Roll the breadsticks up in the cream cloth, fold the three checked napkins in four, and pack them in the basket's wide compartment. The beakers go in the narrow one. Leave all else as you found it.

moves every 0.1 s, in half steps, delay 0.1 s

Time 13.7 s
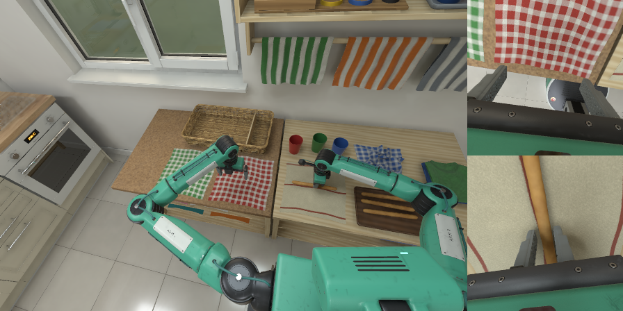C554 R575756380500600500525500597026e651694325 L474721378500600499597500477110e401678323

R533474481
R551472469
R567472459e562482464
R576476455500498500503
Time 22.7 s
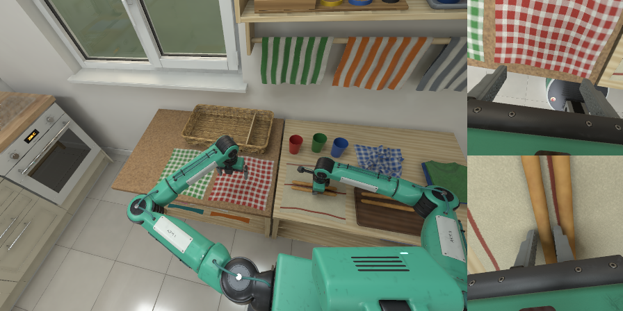C554 R573758372500600500525500597026e652696324 L474721378500600499597500477110e401678323

R517476492
R534474489e528480488
R554472482
R571472477
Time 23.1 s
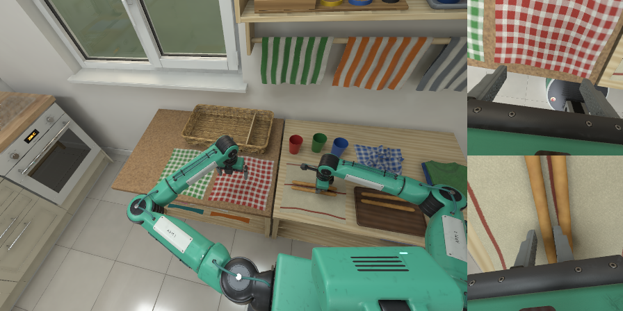C554 R578752371500600500525500597026e659692320 L474721378500600499597500477110e401678323

R580476473500500500503
R586480471
R588484471
R588488473
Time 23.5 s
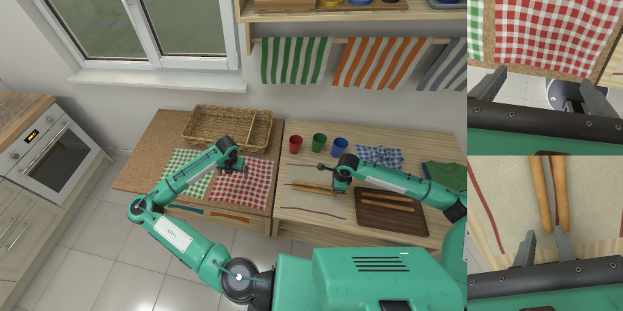C554 R596748365500600501525499597029e674690309 L474721378500600499597500477110e401678323

R588490471e555488443
R588492471498502500500e554486439
R588496471e550490438
R588500471
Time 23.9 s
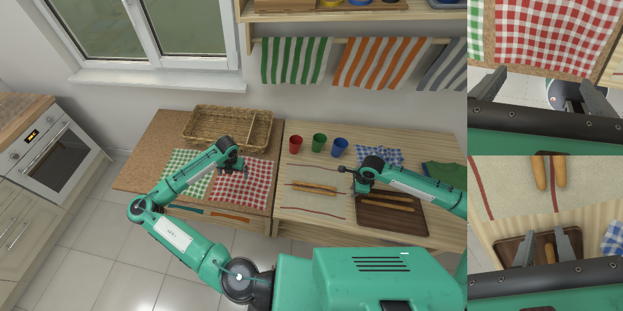C554 R615746359499600500526500596029e686687295 L474721378500600499597500477110e401678323

R590500471
R588502471
R586508471500502498503
R584514474
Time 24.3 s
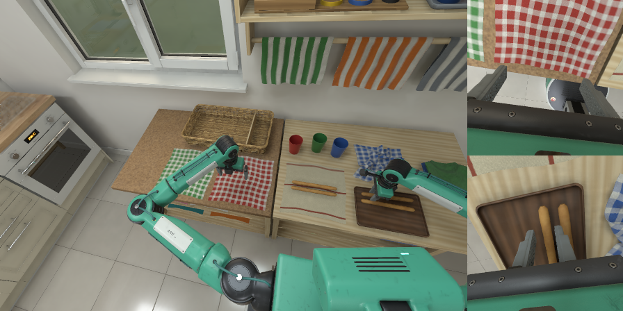C554 R635746353499600500526500596029e695687280 L475721378500600499597500477110e401678323

R575518476
R559524479e516498460
R540526485500500500503
R519520494
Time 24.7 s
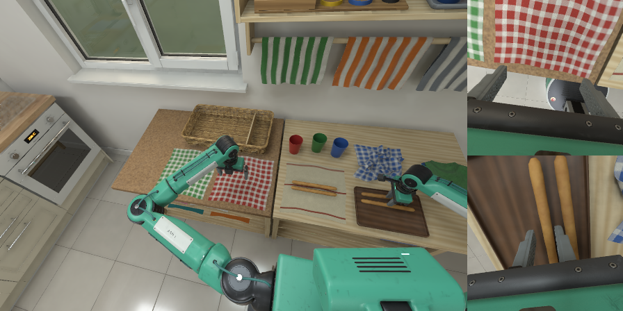C554 R650751348500600500527500596032e700687270 L475721378500600499597500477110e401678323

R505518497
R502516498
R500520498
R500524500
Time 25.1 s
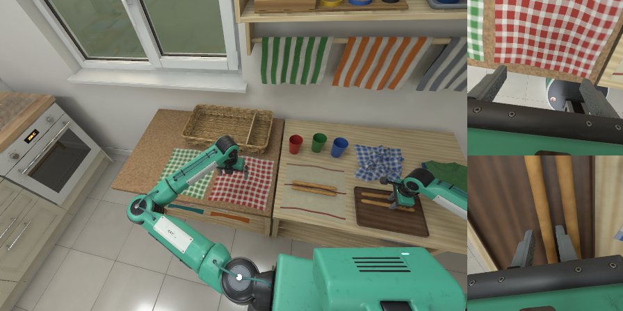C554 R651756348500600499527501596032e700689269 L475721378500600499597500477110e401678323

R500524500
R500520498
R499514496
hold
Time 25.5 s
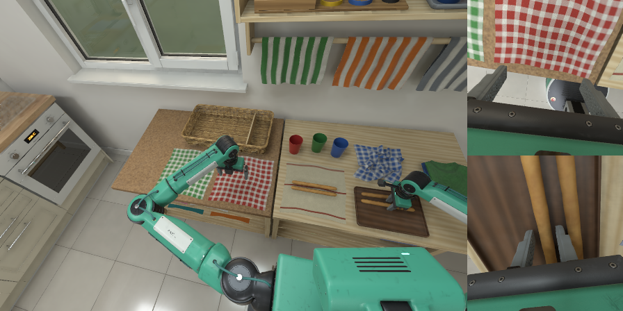C554 R651761348500600499527501596032e699691270 L475721378500600499597500477110e401678323

hold
R500498498502500500497
hold
R500498498500500500497
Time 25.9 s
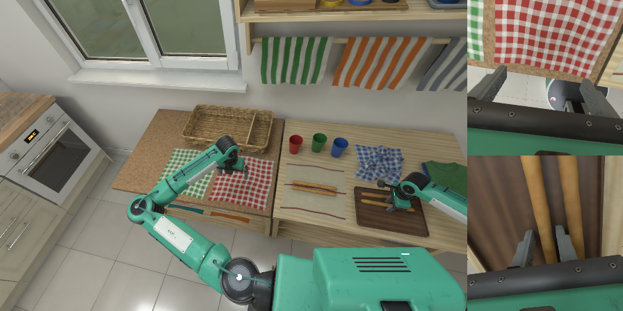C554 R651761348500600500527500596029e699691269 L475721378500600499597500477110e401678323

R500498500500500500497
R500498500500500500497
R500498498500500500497
R500498498500500500497
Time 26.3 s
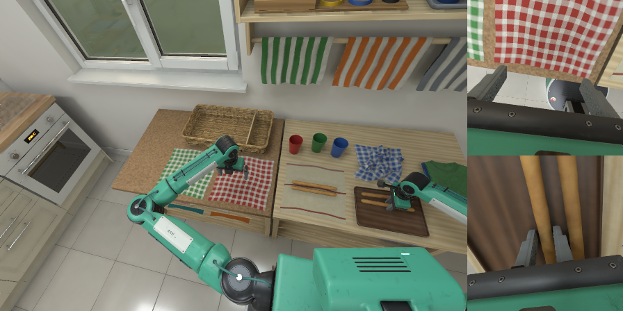C554 R651761348500600500527500596023e699691270 L475721378500600499597500477110e401678323

R502498498500500500497
R502498498500500500497
hold
hold
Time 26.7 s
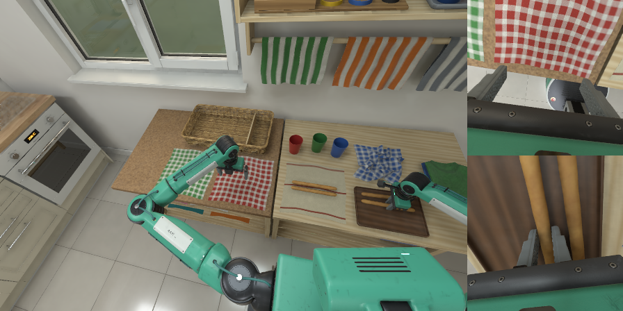C554 R651761348500600500527500596020e699691270 L475721378500600499597500477110e401678323

R500500498500500500497
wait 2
R498490498
R494480499
R482466504
R466456505
R445452510
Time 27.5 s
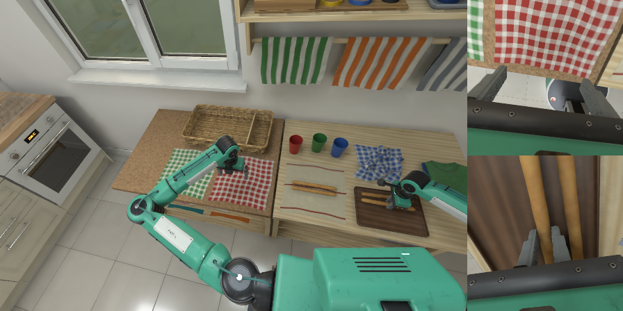C554 R649756349500600500527500596020e699689272 L475721378500600499597500477110e401678323

R423456514500498500500e477490556
R412466517e471492566
R407476516e464498571
R403484517e460502572
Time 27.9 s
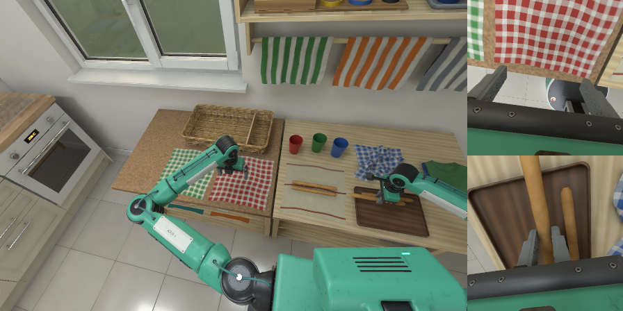C554 R632748352500600500526500596020e693688285 L474721378500600499597500477110e401678323

R403488517e454502573
R403492517e450504572
R403496517e444510571
R405502516e441510568
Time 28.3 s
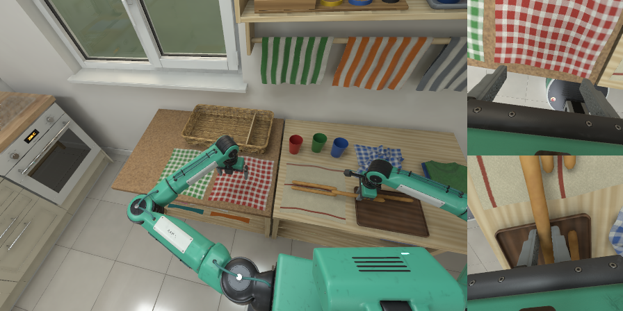C554 R610746356500600500526500596020e682688301 L474721378500600499597500477110e401678323

R405506516e435510567
R405512516500498502500e430512564
R406518518
R409524515
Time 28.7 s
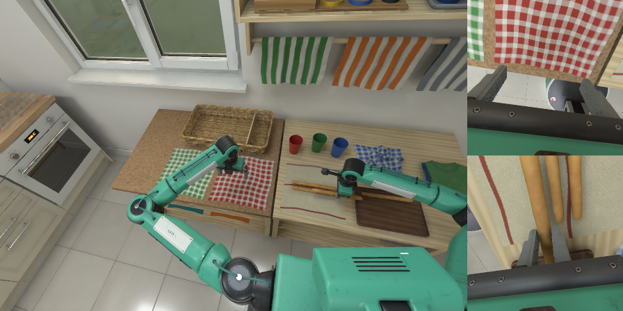C554 R589748360500600499526501597020e667691315 L474721378500600499597500477110e401678323

R417532514
R437538509
R457538507
R478532503
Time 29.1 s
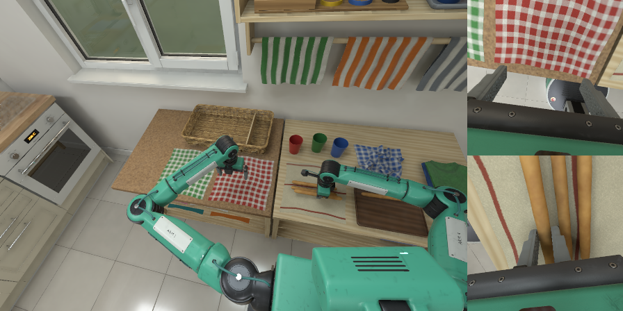C554 R572756364500600499526501597020e654697322 L474721378500600499597500477110e401678323

R494522499
R500512500
R500508500
R502506502
